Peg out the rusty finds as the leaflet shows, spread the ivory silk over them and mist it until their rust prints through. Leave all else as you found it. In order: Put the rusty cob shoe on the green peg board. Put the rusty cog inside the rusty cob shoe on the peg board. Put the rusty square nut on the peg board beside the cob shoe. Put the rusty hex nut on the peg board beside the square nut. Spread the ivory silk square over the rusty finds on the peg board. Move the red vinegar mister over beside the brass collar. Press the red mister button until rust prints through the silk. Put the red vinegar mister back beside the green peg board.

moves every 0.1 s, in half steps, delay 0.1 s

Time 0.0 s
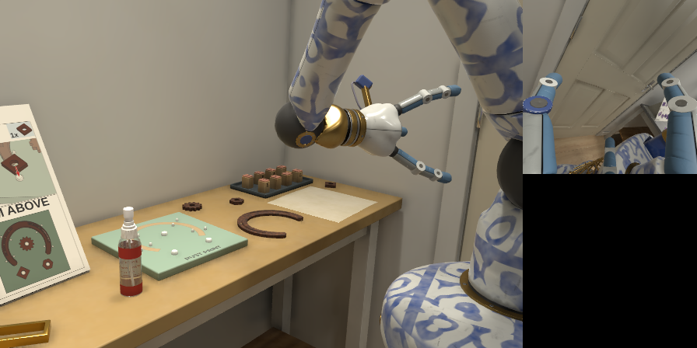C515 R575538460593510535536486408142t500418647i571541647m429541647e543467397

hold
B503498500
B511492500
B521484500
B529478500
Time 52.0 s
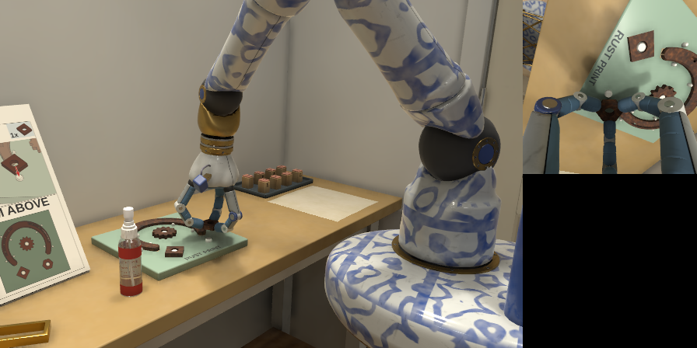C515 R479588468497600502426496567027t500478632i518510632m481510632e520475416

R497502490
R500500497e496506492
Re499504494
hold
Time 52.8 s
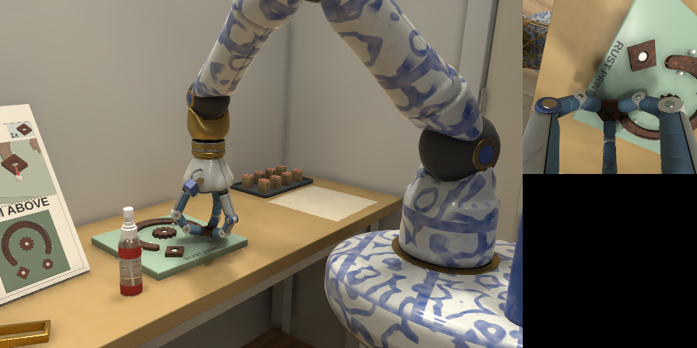C515 R479591467501600500426500568027t500478632i518510632m481510632e517478415

R500520500
R500510500
Ri495496497
hold
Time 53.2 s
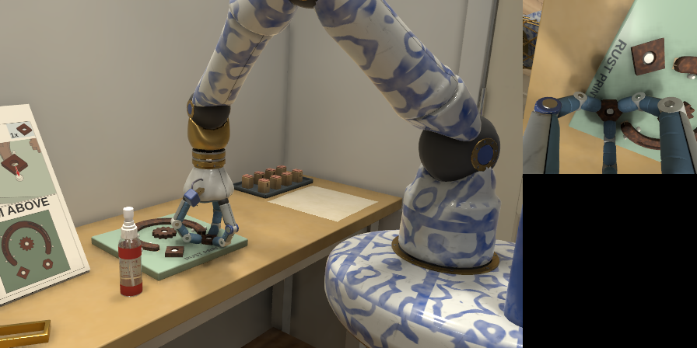C515 R479594467500600500427500568027t500478632i518510632m481510632e516479415

hold
Rt500502499i497498498m503498499
Rt500501500i499500500m501500500
Rt500499500i501501500m499500500
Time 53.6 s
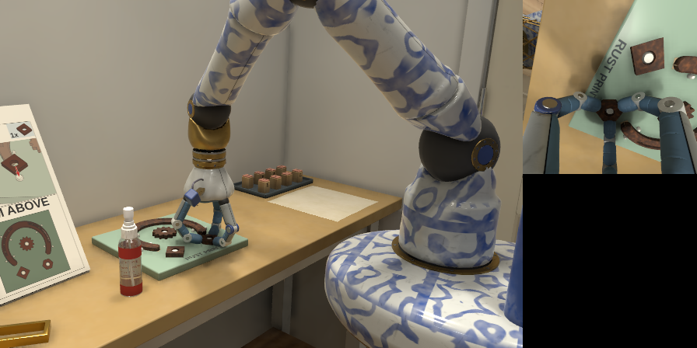C515 R479594467500600500427500568027t500478632i519510632m481511632e516479415

Rt500498500i501501500m499501500
Rt500498500i502501500m498501500
Rt500497500i502501500m498501500
Rt500497500i503502500m497502500
hold
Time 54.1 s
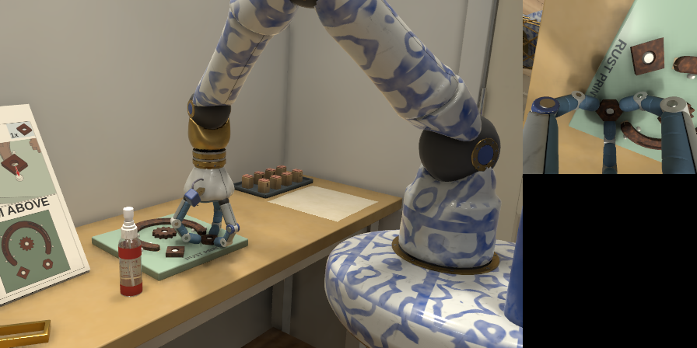C515 R479594467500600500426500568033t500474632i521512632m479512632e516479415

hold
Ri501500500
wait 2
R500488500
R505474504502500501500t500503501i498499501m502499501
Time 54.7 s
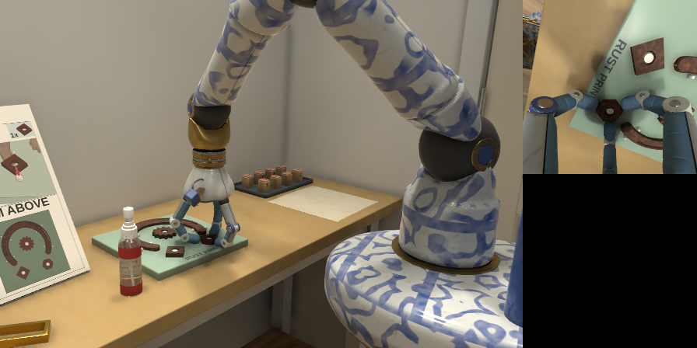C515 R479593467500600500426500568036t500473632i522513632m477513632e516479415

R528468519502498507500t500509501i494497501m507496501
R556468539506496512500t500506500i495498500m505497500
R576474552509492515500t500502498i497499498m503498498
R587484558511490511500t500499500i498499500m502499500e555454540
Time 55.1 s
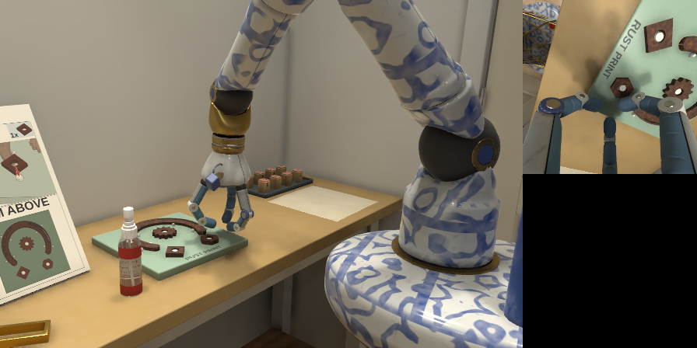C515 R490586474492600504424491565025t500480632i518510632m482510632e527469421

R589490562511488506500t500502501i497498501m504498501e546464541
R589492562509488502500t500503501e543472546
R589492565508488499500t500505500i496498500m504498500e537478544
R589494565508488496500t500501499i499499499m502499499
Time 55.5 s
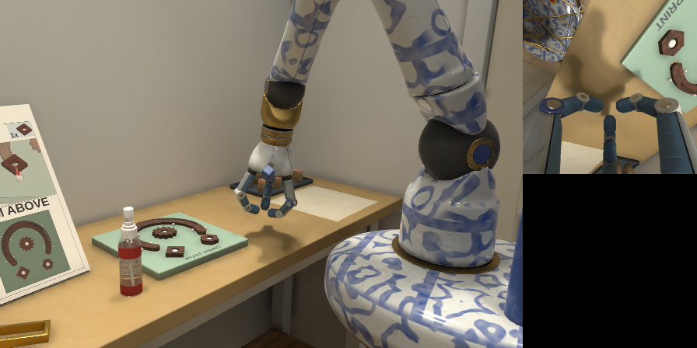C515 R510584488488599510419484557018t500482633i515509633m486508633e537462431

R588498563506488492500t500502498i496498497m504498497
R588498563505488491500t500499500i499500500m501500500
R589500565506488492500t500502500i497498499m503498499
R589502562506488492500t500503499i496497498m504497498
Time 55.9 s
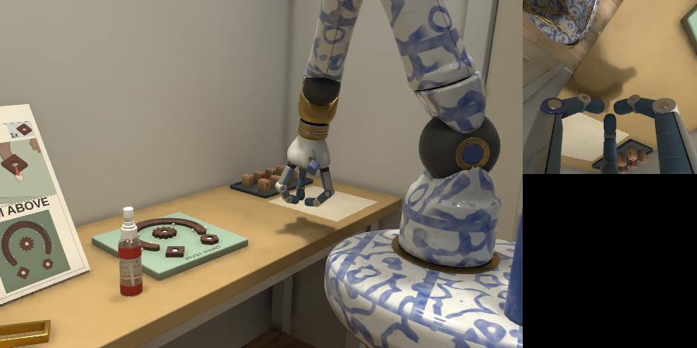C515 R529584502491599513413486548014t500483632i512507632m488507632e542460441

R583502560499488489500t500501501i501500501m499500501e492512547
R573504557491488488500t500500501e474524553
R551506542483490489500m497502502
R532504525480494490500i501501501
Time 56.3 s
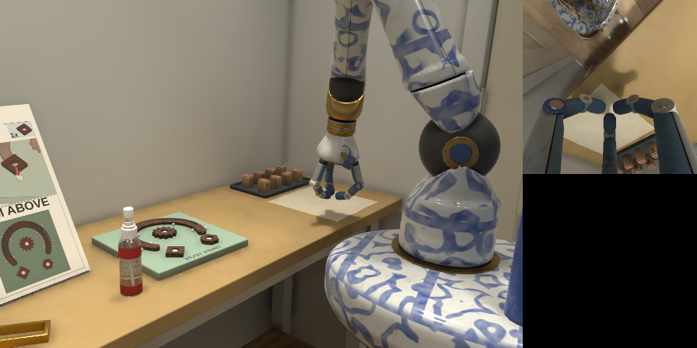C515 R545585513497600506409495541013t500485632i513507632m488507632e539464453

R514502511488496493500
R505500504
R500498500498500499500
hold
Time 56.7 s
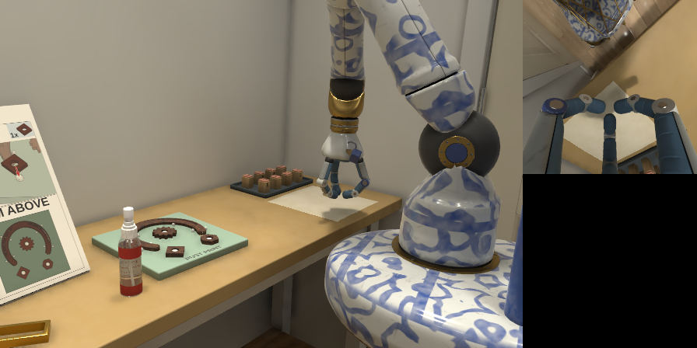C515 R547585515500600500408500539014t500485633i513508633m488507633e536467456

hold
R497518498500502500500
R495538496
R492546497500504500500
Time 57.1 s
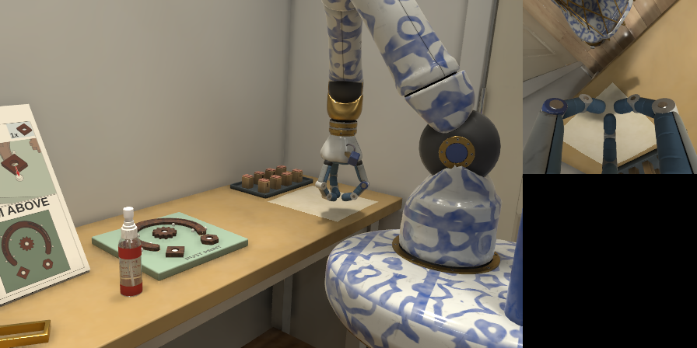C515 R546589514500600500408501540014t500485633i513508633m487507633e534469458

R495546496
R497538498
R498528499
R500516500
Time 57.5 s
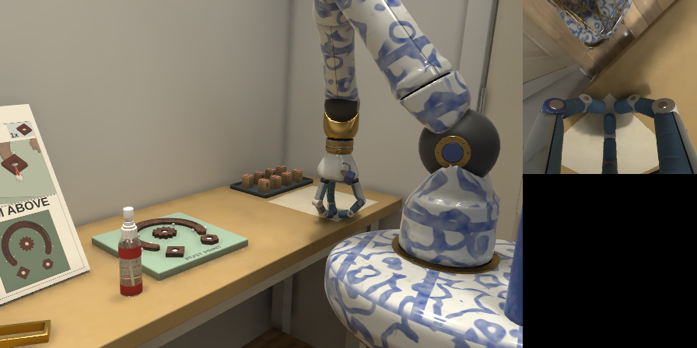C515 R545597514501600500409501541014t500485633i513508633m487507633e532472463

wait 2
Rt500500501m499501501
R500502500t500502501i499499501m501499501
Rt500504501i497498501m503498501
Rt500504501i496498501
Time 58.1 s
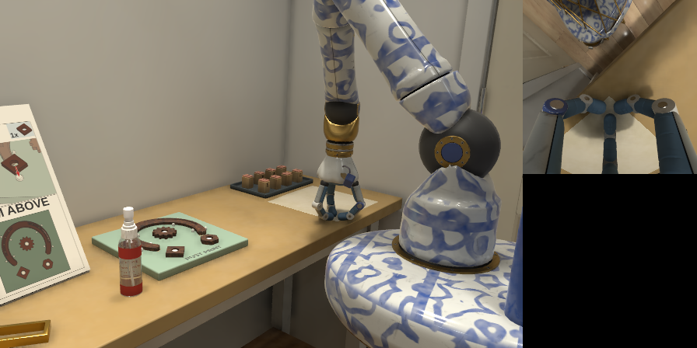C515 R546598514500600500409500541011t500487632i512507632m489507632e532472464

Rt500504501i496498501m504498501
Rt500504500i496498500m504498500
Rt500504500i496498500m504498500
Rt500504500i496498500m504498500
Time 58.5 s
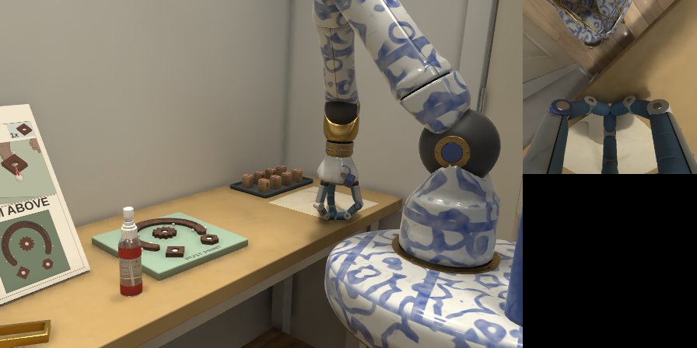C515 R546598514500600500409500541001t500492632i507504632m493505632e532472464

Rt500504500i496498500m499500500
Rt500500499i495497500
Rt500501499i499499499m501499499
Rt500504497i495497496m506496496
Rt500508495i492495493m510494493
Rt500509494i489494491m512493491
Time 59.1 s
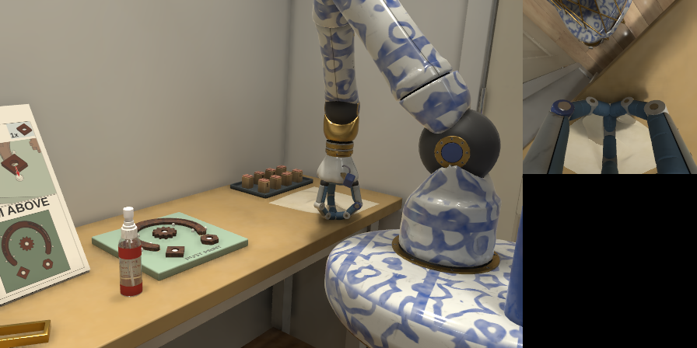C515 R546598514500600500409500541000t500493632i505504632m493504632e532472464

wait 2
R498484499
R498462499
R501442498e514474460
R500432500e517472455
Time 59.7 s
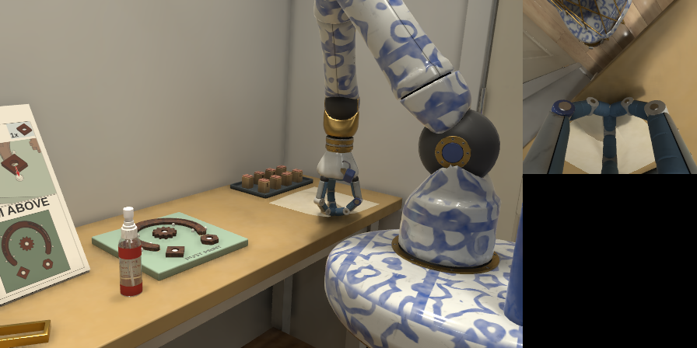C515 R545592514500600500409500541000t500493633i505504632m493504633e534469458

R500438500500500500500e518476461
R502452501
R500474500
hold
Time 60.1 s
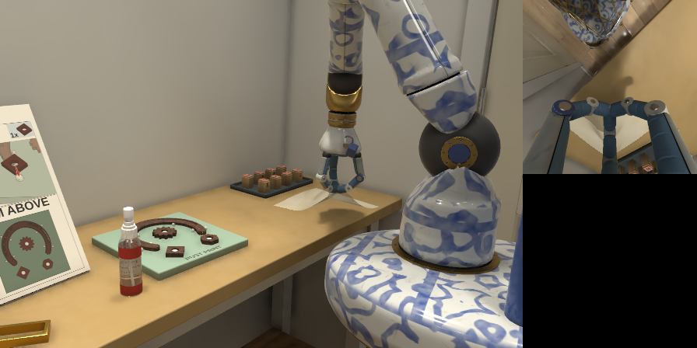C515 R546580514500600500409500541000t500493633i505504632m493504633e538465452

hold
hold
R494500498500506500500
R485500496500514500500
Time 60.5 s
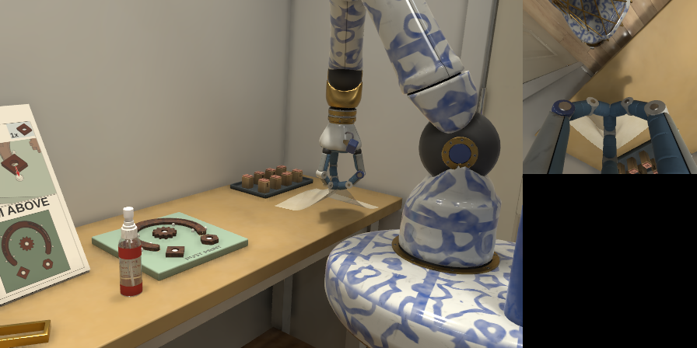C515 R545580513500600500410500543000t500493633i505504632m493504633e537465452

R479500491500520500500
R474500488500524500500
R471500488500526500500
R473500489500526500500
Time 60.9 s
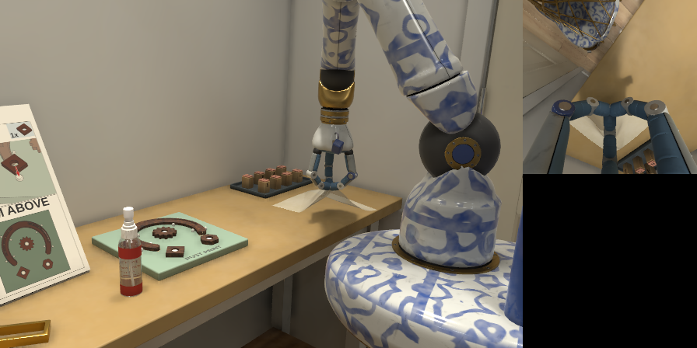C515 R540580511500600500419500558000t500493633i505504632m493504633e534466448

R472500491500524500500
R470500489502524501500
R470500489502526501500
R470500489500526500500
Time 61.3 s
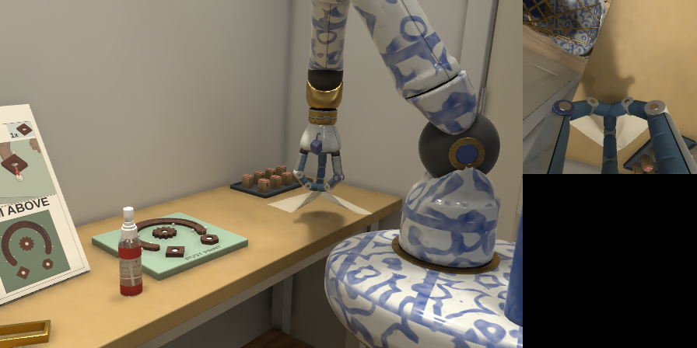C515 R533580509500600501431500573000t500493633i506504632m493504633e531467445

R467500490500526500500e474512482
R466500489499526502500e475512480
R466500489499526502500
R465498490500524500500
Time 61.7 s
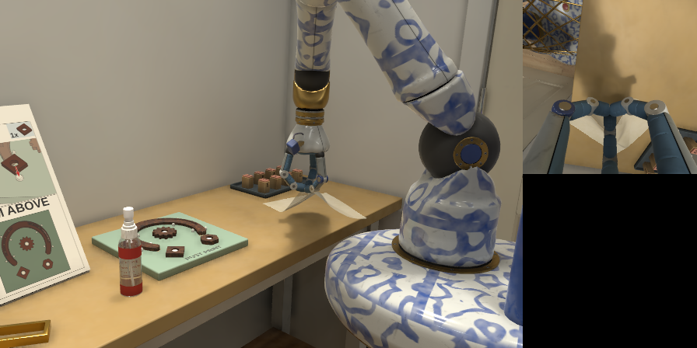C515 R526580506500600500448500585000t500493633i506503632m493504633e526469440

R463498489500524500500
R460500486500526500500
R457500484500526500500
R452500483502524501500
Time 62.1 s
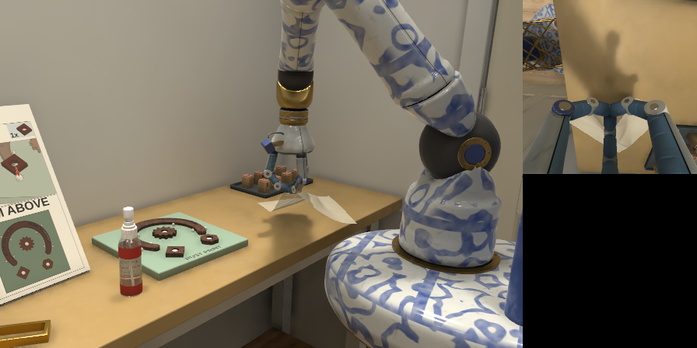C515 R517580503501600500465500594000t500493633i506503632m493504633e521472435

R449500481500524503500
R442500477499526502500
R437500474500524500500e474524465
R435500470500520500500e475524463
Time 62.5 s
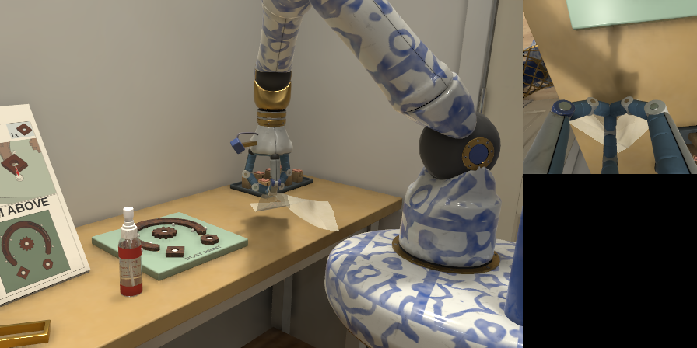C515 R504580498501600500484500599000t500493633i506503632m493504633e516477428

R435500467499516502500e482522468
R435500467499514502500
R436500465500510500500
R435500462502506501500
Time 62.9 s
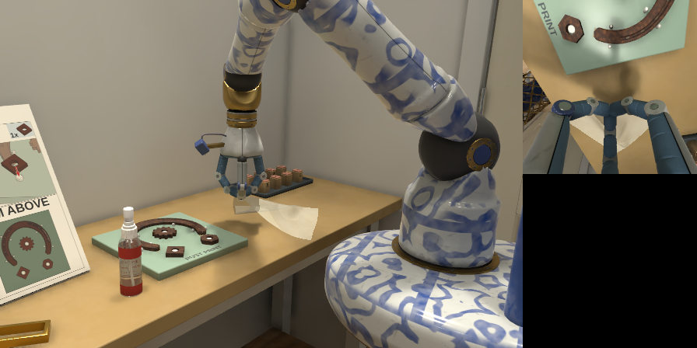C515 R489580491501600500495500600000t500493633i506503632m494504633e512482421

R437500461500504503500
R440500460
R441500459e488520473
R440500456
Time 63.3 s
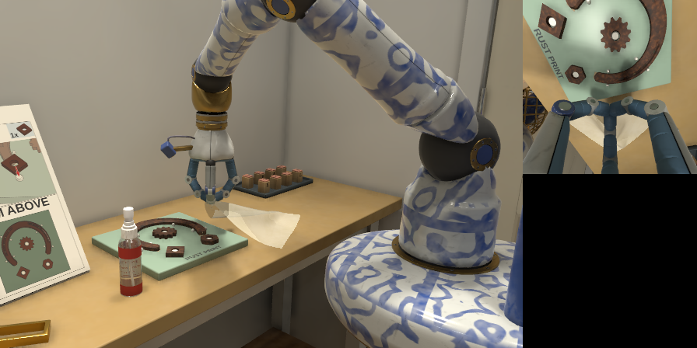C515 R476580482500600500496500600000t500493633i506503632m494504633e510485415

R442500454500498500500
R442500454500496500500
R444502454499496502500
R446504453499496502500
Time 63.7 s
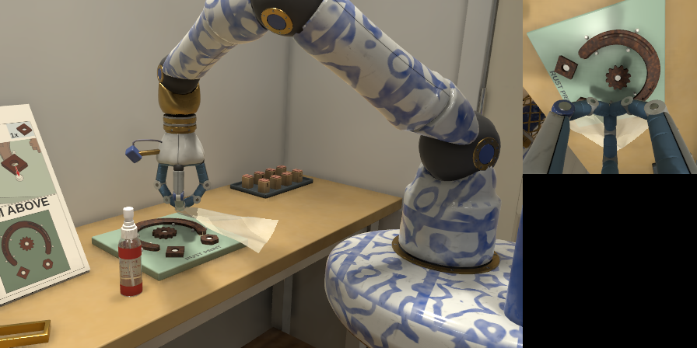C515 R463580472500600500494500600000t500493633i506503632m494504633e509489410

R444506451500494500500e490524480
R447510451500494500500e488528480
R447514451499494502500e489524484
R451518452499494502500e490524487
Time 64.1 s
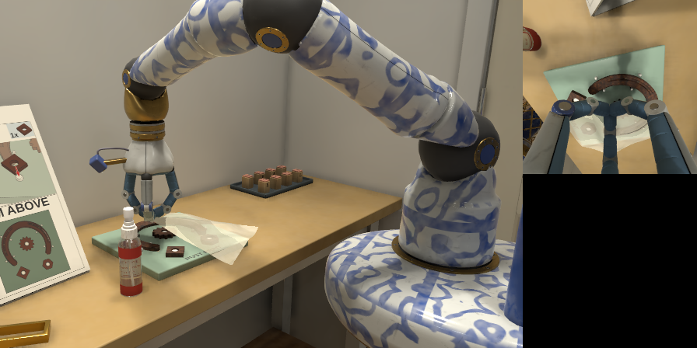C515 R450582461501600500490500599000t500493633i506503632m494504633e506495407

R460516461
R471512469499496502500
R485506483
R495502496
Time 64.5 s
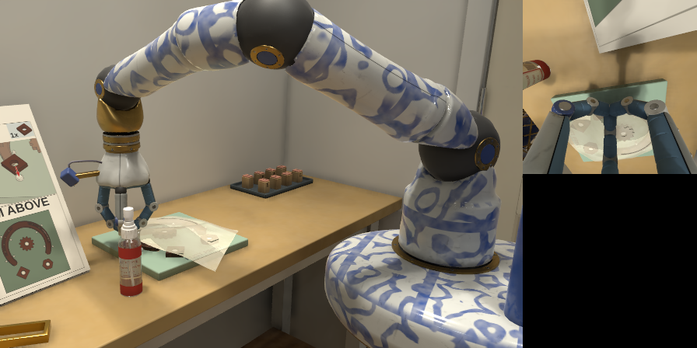C515 R444585454500600500487500599000t500493633i506503632m494504633e504498405

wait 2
R500498500
hold
R500498500
hold
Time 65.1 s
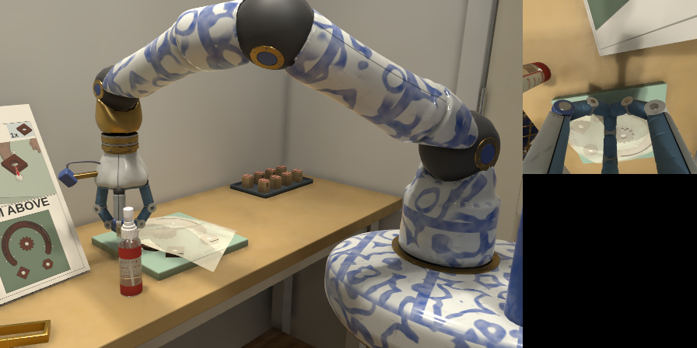C515 R444585454500600500487500599000t500493633i506503632m494504633e504498405

hold
R490504497500502500500
R481510492500506500500
R479520491500506500500
R482528494500504500500
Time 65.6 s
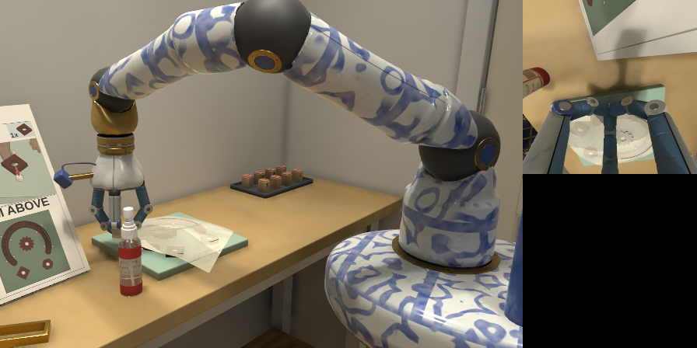C515 R441586453500600500490500599000t500493633i506503632m494504633e503501406

R490528497
R496526499
R500514500
hold
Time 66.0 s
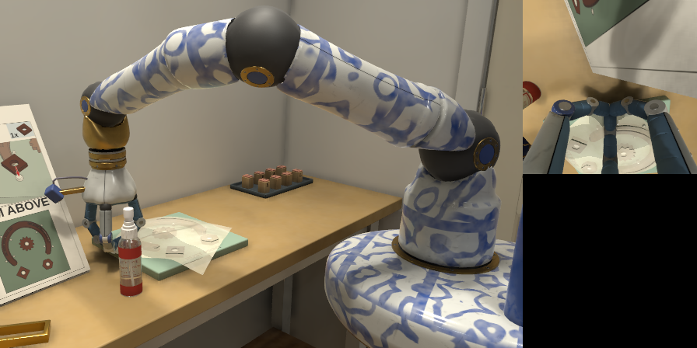C515 R439592452500600500491500600000t500493633i506503632m494504633e501504406

hold
hold
Ri489494491
Rt500503496i494497494m505496494
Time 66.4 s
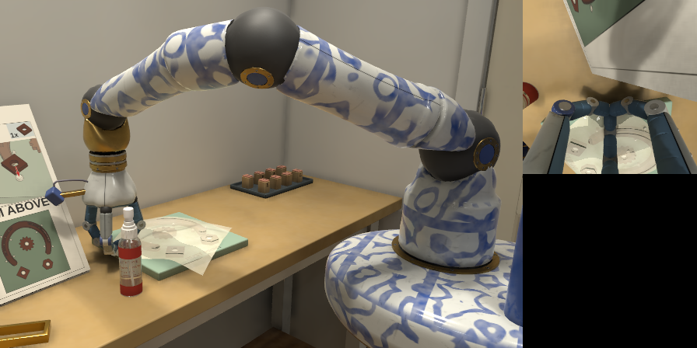C515 R439592452500600500491500600000t500493633i506503632m494504633e501504406

Rt500493500i504503498m496502498
Rt500487500i511507500m489506500
Rt500486501i513508501m488507501
Rt500492500i509505502
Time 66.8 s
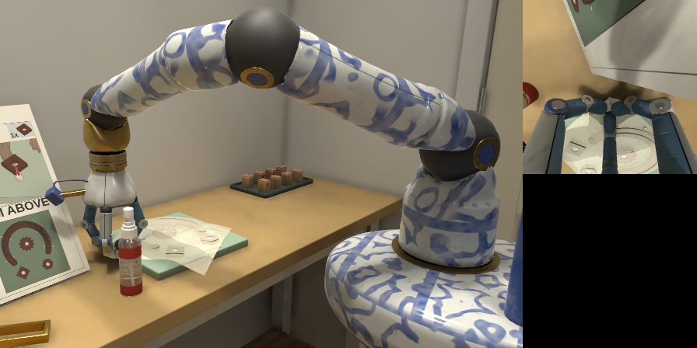C515 R439592452500600500491500600018t500482633i514508632m485508632e501504406

Rt500497500m496502501
hold
R500498500
R500488500
R500476500
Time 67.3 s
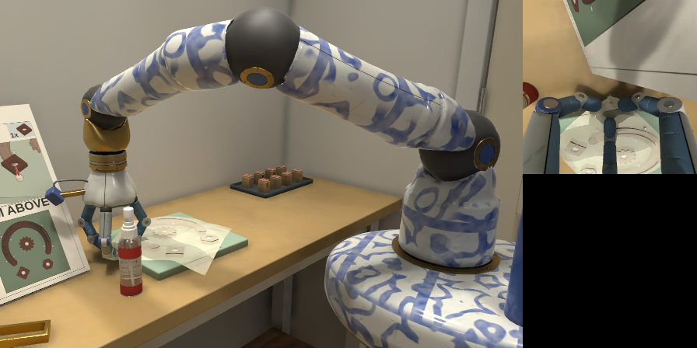C515 R439592452500600500491500600026t500479633i518510633m482511633e501504406

R500464500e506490495
R500458500
R500462500
R502470501
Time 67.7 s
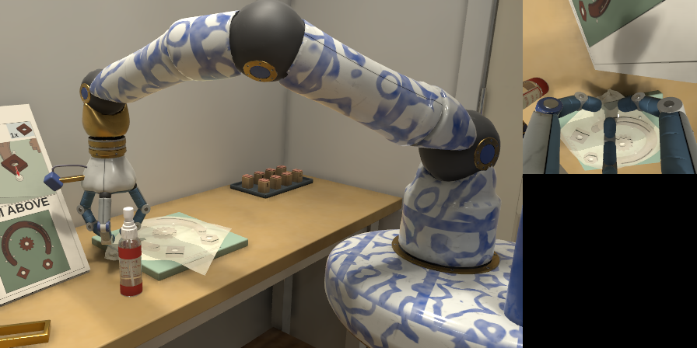C515 R439584452500600500491500600026t500479633i518510633m482511633e503501406

R500484500
hold
R500500500
hold
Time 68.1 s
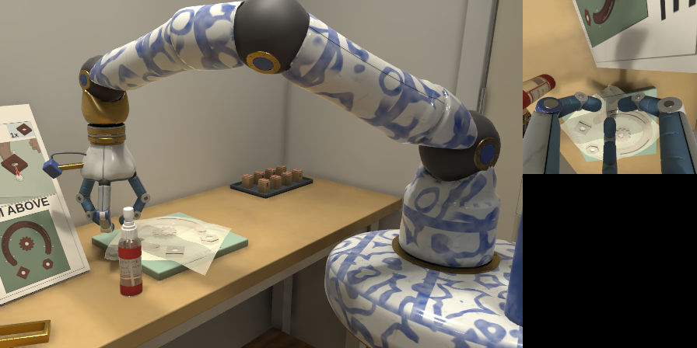C515 R439581452500600500491500600026t500479633i518510633m482511633e503500406

R500498500
R500488500
R501474498500502500500t500498500i502502500m498501500
R509456482500504500500t500492500i507504500m493504500
R517440465500506500500t500488502i512507503m489507503
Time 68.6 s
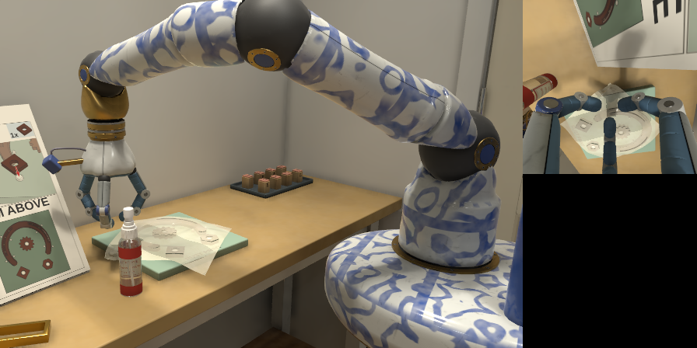C515 R439577451500600500492500600028t500478633i519511633m481511633e505497405

R524430453502510501500t500489503m490506503
R527428445501514498500e544464460
R530432439500514497500t500498501e545470459
R532440436498514499500e546470460
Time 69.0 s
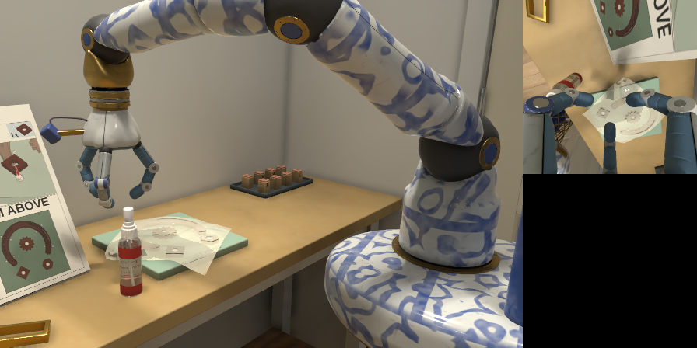C515 R444562440500600500500500600053t500465635i530517635m470517636e515488397

R533458432500514500500
R532478433501514498500
R524496453500512497500
R514508475498510499500
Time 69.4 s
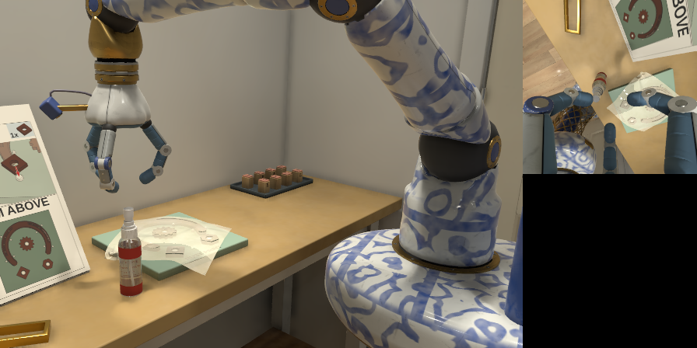C515 R452554426500600500511500599053t500466635i530517635m470518636e525484389

R505510491
R501504496
hold
hold
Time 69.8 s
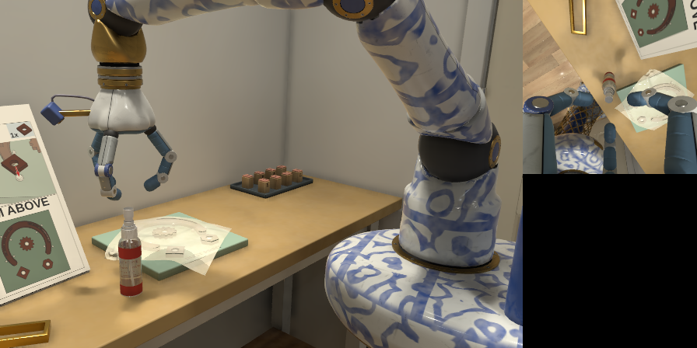C515 R453556424500600500514500599053t500466635i530518635m470518636e525484388

R500500500500482500500
R500500500500462500500
R500498503500444500500
R499500502500430500500e505488514
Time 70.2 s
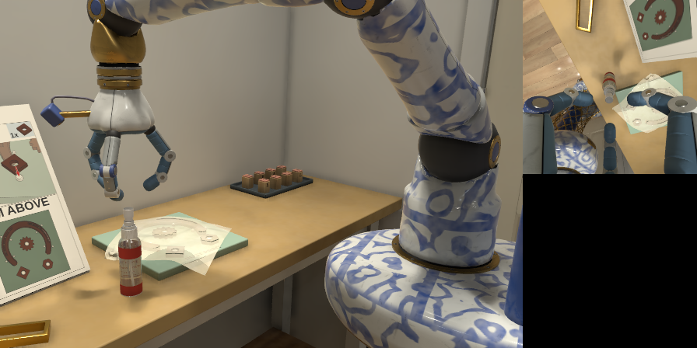C515 R453556424500600500494500600053t500466635i530518635m470518636e526482390

R500500500500438500500
R500500500500454500500
R503506500500470500500
R503514500500478500500
